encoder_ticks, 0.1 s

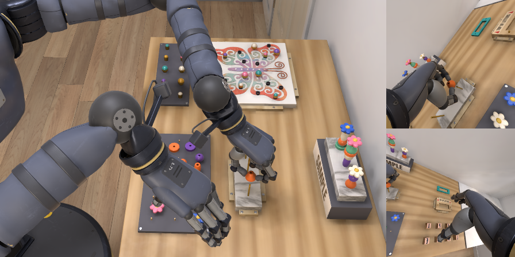R joints 98 23 -78 91 -117 89 -115, 609 -51 243, 0 0 -100, 100 0 0, 96, tips 15 -12 123, 21 106 124, 4 106 125, -13 107 122, -28 104 102. L joints 95 41 -104 92 59 -57 63, 649 184 79, 3 0 -100, -100 3 -3, 10, tips 18 -29 107, 18 -63 108, 6 -44 64, -10 -42 57, -21 -41 52. Torso joints 621. Camera 782 -426 890, -28 62 -73, 91 41 0
3158,2314,1157,3078,719,3066,734,96,15,-12,123,21,106,124,4,106,125,-13,107,122,-28,104,102,3125,2512,864,3100,2716,1405,2760,10,18,-29,107,18,-63,108,6,-44,64,-10,-42,57,-21,-41,52,621

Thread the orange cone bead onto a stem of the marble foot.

3158,2313,1157,3077,719,3066,734,96,15,-12,123,21,106,124,4,106,125,-13,107,122,-28,104,102,3106,2509,862,3094,2696,1417,2770,0,17,-32,105,18,-58,106,6,-45,64,-10,-41,58,-21,-41,52,621
